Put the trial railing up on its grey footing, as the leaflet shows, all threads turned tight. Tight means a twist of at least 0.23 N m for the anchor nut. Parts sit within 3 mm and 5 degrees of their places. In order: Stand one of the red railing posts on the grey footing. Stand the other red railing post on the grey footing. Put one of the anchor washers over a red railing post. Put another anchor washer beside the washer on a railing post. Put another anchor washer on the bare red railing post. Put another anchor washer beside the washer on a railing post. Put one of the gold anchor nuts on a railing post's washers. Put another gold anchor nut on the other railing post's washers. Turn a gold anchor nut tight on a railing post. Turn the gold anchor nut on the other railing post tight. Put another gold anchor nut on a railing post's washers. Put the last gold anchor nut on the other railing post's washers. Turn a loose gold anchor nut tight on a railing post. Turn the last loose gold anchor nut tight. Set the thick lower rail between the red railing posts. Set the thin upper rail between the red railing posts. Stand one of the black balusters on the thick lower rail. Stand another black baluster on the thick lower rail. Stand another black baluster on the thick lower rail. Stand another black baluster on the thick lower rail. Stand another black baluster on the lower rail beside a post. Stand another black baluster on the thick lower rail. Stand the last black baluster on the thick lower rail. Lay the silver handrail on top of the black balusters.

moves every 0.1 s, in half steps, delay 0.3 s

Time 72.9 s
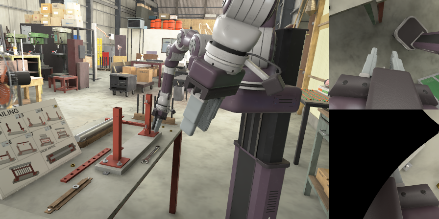C515 R490628600475596486442497582022e514509583 L518542356475594525571500570032e552445391

R499502504
hold
R501502506
R502502504
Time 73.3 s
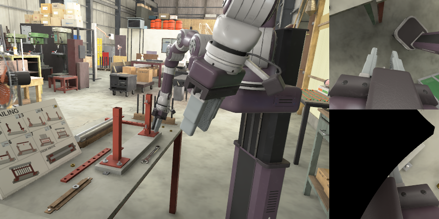C515 R490628600475596485442497581022e514509583 L518542356475594525571500570032e552445391

R505502503
hold
R505502503500500500500
R502500501
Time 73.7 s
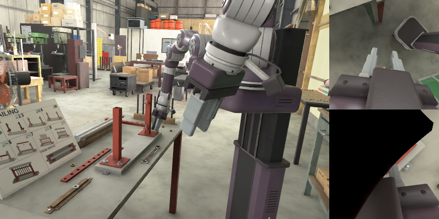C515 R490628600475596485442497581023e515509584 L517542356475594525571500570032e552445391

hold
hold
hold
hold
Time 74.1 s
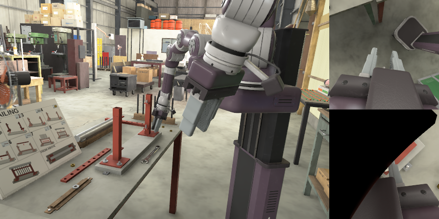C515 R490628600474595485442497581023e515509584 L517542356476594525571500570032e552445391

R502486501
R502474501
R502468501
R501472498
R501484498
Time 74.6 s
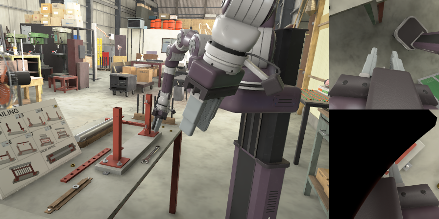C515 R490627600474595485442497581023e515508584 L517542356476594525571500570032e552445391

hold
hold
hold
R498500499504500493500
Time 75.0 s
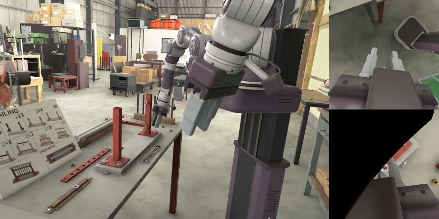C515 R491621600474596485442497582022e515503584 L518542356475594525571500570032e552445391

R498502499510500485500
R501504498514502478500
R501506496517502475500
R499506497518500473500
R501498498498500503500
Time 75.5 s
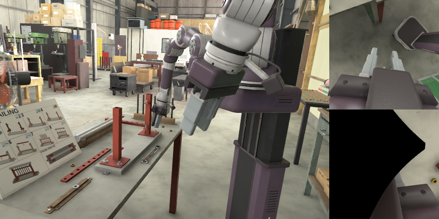C515 R491622600480597489442497581022e512502583 L518542356475594525571500570032e552445391

hold
hold
hold
hold
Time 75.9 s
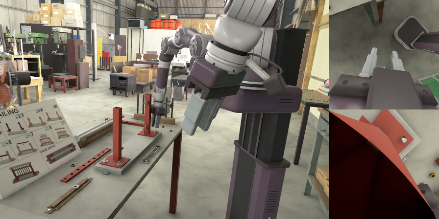C515 R492622600488599494442498582022e508501582 L518542356475594525571500570032e552445391

hold
R498496499
R498494499
hold
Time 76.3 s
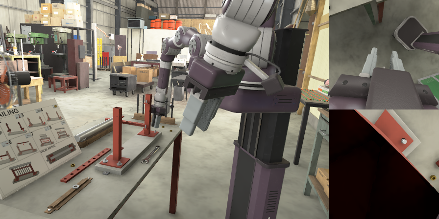C515 R491622600486599493442498582023e509501582 L518542356475594525571500570032e552445391

hold
R501496498
hold
R501498498501500498500
R501500496503500492500
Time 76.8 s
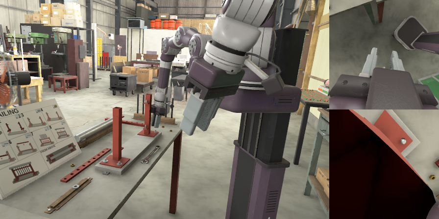C515 R491622600486599493442498582023e509501582 L517542356475594525571500570032e552445391

R501504496507502486500
R500498500500500500500
R499498497
hold
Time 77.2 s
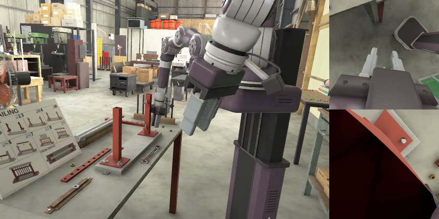C515 R491622600488599493442498581023e508500582 L518542356475594525571500570032e552445391

hold
hold
hold
hold
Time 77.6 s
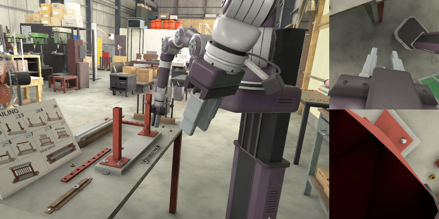C515 R491622600487599493442498581023e509500583 L517542356476594525571500570032e552445391

R498500499
hold
hold
hold
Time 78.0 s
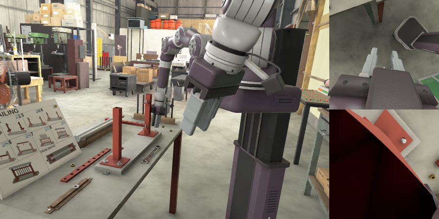C515 R491622600488599493442498581023e509500582 L518542356475594525571500570032e552445391

R501502496504500493500
R501504496509502487500
R498498499500500500500
R499498497
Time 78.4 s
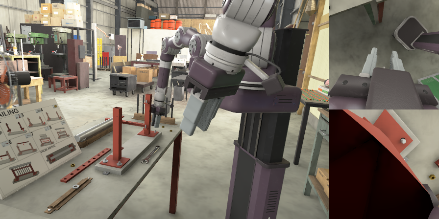C515 R491622601488599494442498581022e509501582 L518542356475594525571500570032e552445391

hold
hold
hold
hold
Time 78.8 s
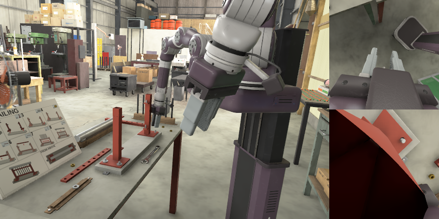C515 R491622601488599494442498581022e508500583 L518542356475594525571500570032e552445391

hold
R499500497
R499502497
hold
hold
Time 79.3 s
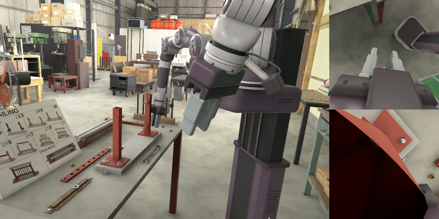C515 R491622601488599494442498581023e508500583 L518542356475594525571500570032e552445391

hold
R501500496496500502500
R500498493492502509500
R499494494489502512500
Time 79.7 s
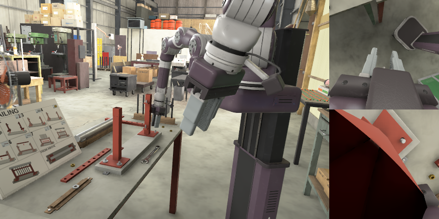C515 R491622601488599493442498581023e508501583 L518542356475594525571500570032e552445391

R499492497488502514500
R501494496489502512500
R501498496492500509500
hold
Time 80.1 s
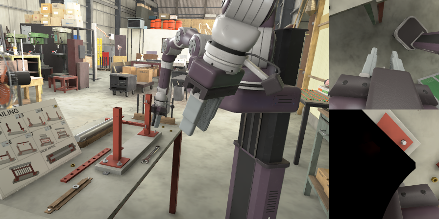C515 R490621600481597487443500582023e511501583 L517542356476594525571500570032e552445391

hold
hold
hold
R501504498
